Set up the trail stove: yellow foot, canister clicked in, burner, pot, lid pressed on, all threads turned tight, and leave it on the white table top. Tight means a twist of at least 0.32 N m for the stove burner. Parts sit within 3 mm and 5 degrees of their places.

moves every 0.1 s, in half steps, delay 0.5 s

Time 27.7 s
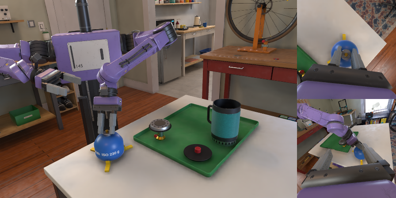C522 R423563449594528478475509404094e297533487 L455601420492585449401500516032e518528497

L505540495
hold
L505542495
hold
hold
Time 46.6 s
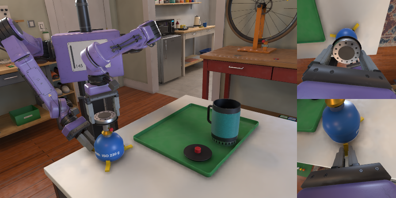C522 R438622432565567465453500412015e367513457 L455586423500600500410500456082e500524489

L501504494502628500500
L501504494502628500500
L501504494502628500500
L501504494502628500500
L501504492502628500500
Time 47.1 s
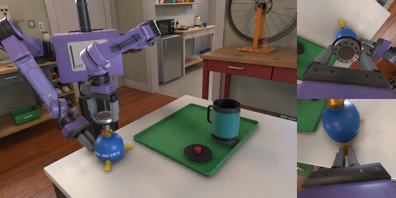C522 R438622432565567465453500412015e367513457 L455586423500600500421500561082e499524489

L501504492502628500500
L501504492502628500500
L501504492502624500500
L501504492502612500500
L501504492502592500500
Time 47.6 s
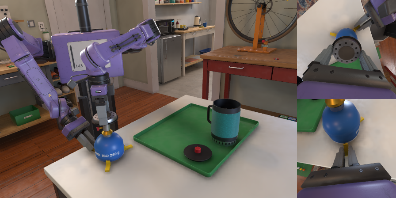C522 R438622432565567465453500412015e367513457 L455586423500600500510500600082e499523489

L501504492502558500500
hold
hold
L501504492500502498500
hold
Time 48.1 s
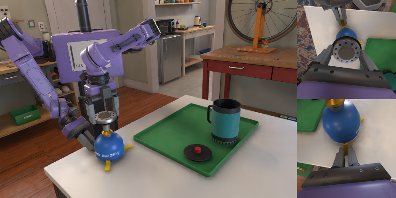C522 R438622432565567465453500412015e367514457 L455586423500600500587500550082e499523489

L501504492500496500512
L501504492500470498500
L499504492500440498500
L499504492500408498500
L499504492500388500500
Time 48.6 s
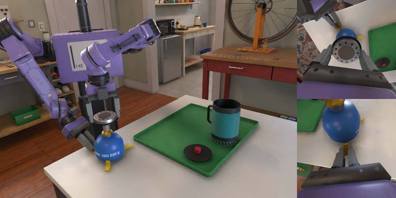C522 R438622432565567465453500412015e367514457 L455586423500600500594500533082e499523489

L501504492500376500500
L501504492500372500500
L501504492502372500500
L499504494502372500500
L499502494500372498500
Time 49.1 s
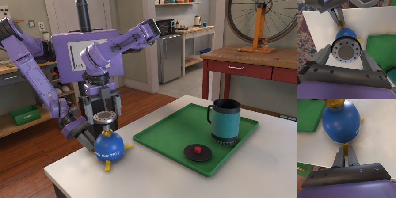C522 R438622432565567465453500412015e367514457 L455586423500600500573500568094e499523489

L499502494500372498500
L499502492500372498500e518474513
L499504492500372500500e520474513
L499504492500372500500
L499504492500372500500
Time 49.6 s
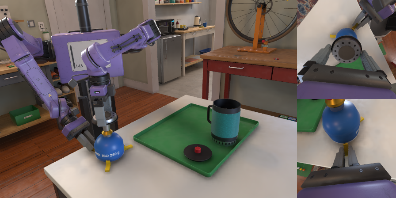C522 R438622432565567465453500412015e367513457 L455586423500600500483500598094e499524489

L499502492500372500500
L499502492500372500500
L501502492500372498500
L501504494500372498500
L501504492500372498500
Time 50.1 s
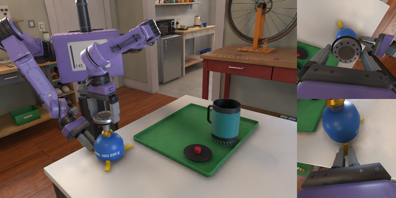C522 R438622432565567465453500412015e367513457 L455586423500600500407500538094e499523489

L501504492500372500500
L499502492500372500500
L499502494500372500500
L499502494500372500500
L499504494500372500500
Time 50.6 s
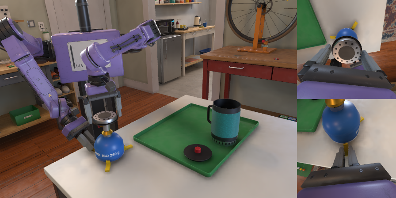C522 R438622432565567465453500412015e367513457 L455586423500600500419500442094e500524489

L501504492502372500500
L499504492502376500500
L499502492502388500500
L499502494500408498500
L501502492500442498500
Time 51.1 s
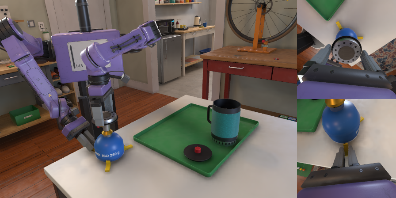C522 R438622432565567465453500412015e367513457 L455586423500600500506500400094e500525489

L499504494500478500485
L499504492500522500500
L501504492500558500500
L501506492502592500500
L501506492502614500500
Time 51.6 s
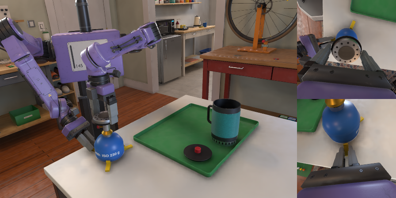C522 R438622432565567465453500412015e367513457 L455586423500600500580500440094e500526488

L499506492502628500496
L499506492502630500500
L499506494502630500500
L499506494502630500500
L499506494502630500500
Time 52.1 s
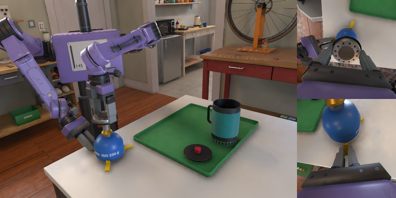C522 R438622432565567464452500412015e367513457 L455586423500600500557500418082e500525489

L501506494502630500500
L501506494502628500500
L501506494502628500500
L501506494502628500500
L501506494502630500500
